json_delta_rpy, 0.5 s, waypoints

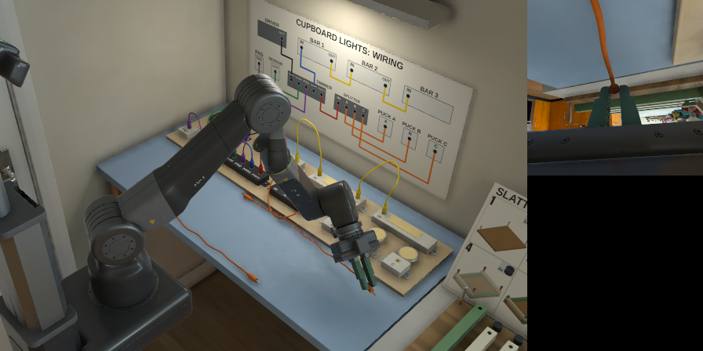R 494 -408 63, -24 -69 -68, 95 -32 0, 12. Camera -469 -955 1233, 57 54 -61, 69 -72 1

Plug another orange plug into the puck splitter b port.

{"arm": {"position": {"x": -17.3, "y": -41.2, "z": 125.6}, "rotation": {"roll": 11.2, "pitch": -3.9, "yaw": -0.3}, "grip": 0.00}}
